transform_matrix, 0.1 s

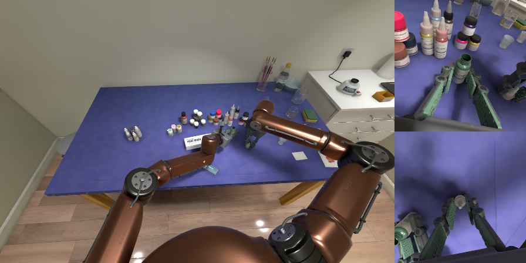R 528 -511 26, 0 0 -100, -98 -20 0, 23. L 639 -467 32, 35 -79 -50, -91 -41 0, 28. Camera 190 -32 783, 57 -26 -78, -41 -91 0
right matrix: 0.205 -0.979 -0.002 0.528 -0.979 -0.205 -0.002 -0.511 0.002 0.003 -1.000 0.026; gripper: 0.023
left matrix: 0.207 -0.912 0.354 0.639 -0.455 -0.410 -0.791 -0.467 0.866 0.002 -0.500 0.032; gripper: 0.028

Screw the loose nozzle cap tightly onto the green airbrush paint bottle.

right matrix: 0.305 -0.952 0.002 0.529 -0.952 -0.305 -0.004 -0.510 0.004 -0.001 -1.000 0.047; gripper: 0.017
left matrix: 0.205 -0.913 0.352 0.639 -0.455 -0.408 -0.792 -0.467 0.867 0.002 -0.499 0.031; gripper: 0.022
